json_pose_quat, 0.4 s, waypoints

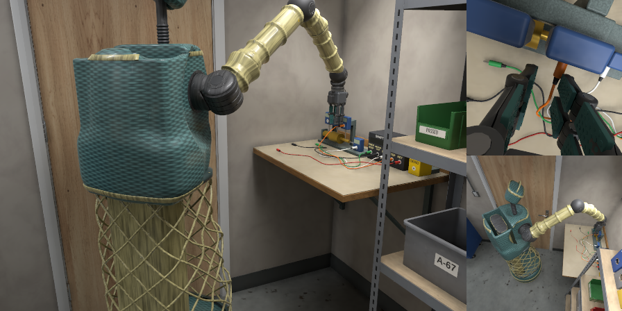R 829 -494 152, -1 0 -100, -66 -75 0, 28. Base. Camera -1252 -855 564, 88 39 -28, 41 -91 -2
{"arm": {"position": [0.829, -0.494, 0.152], "rotation": [0.001, 0.935, -0.355, -0.004], "gripper": 0.028}, "base": [0.000, 0.000, 0.000]}

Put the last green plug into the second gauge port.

{"arm": {"position": [0.841, -0.458, 0.136], "rotation": [0.002, 0.992, -0.128, -0.004], "gripper": 0.067}}
